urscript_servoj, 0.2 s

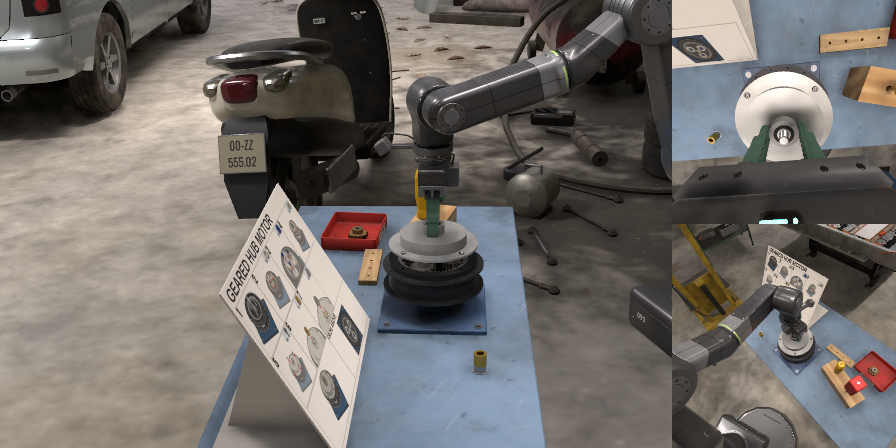R joints 3 34 69 0 76 20, 596 -95 168, 0 0 -100, -39 -92 0, 39. Torso joints 412. Base. Camera 1152 1338 806, -24 -89 -38, -96 27 -4
servoj([0.0547, 0.5974, 1.2105, -0.0002, 1.3339, 0.3506])
rq_move(163)
set_torso([0.412])
set_base([0.000, 0.000, 0.0000])

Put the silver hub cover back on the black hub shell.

servoj([0.0549, 0.6039, 1.2145, -0.0003, 1.3230, 0.3503])
rq_move(187)
set_base([0.000, 0.000, 0.0002])
